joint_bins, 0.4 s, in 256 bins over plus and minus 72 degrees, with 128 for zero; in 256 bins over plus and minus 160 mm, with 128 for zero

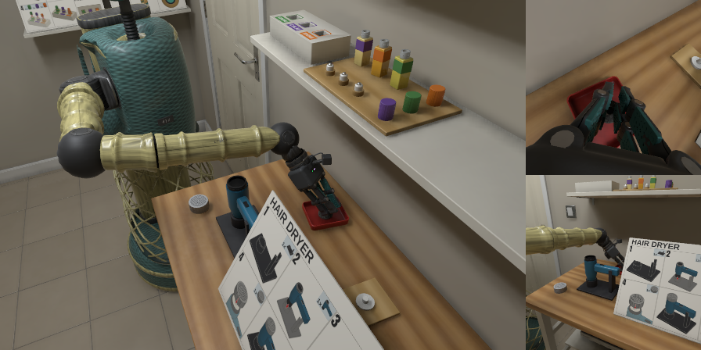R joints 101 14 79 90 -113 -59 -118, 867 200 909, 57 26 -77, 42 -91 0, 13. Torso joints 507. Camera 1395 -347 1643, -65 41 -64, 56 83 -4

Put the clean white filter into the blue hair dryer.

128 128 128 128 128 128 128 63 128
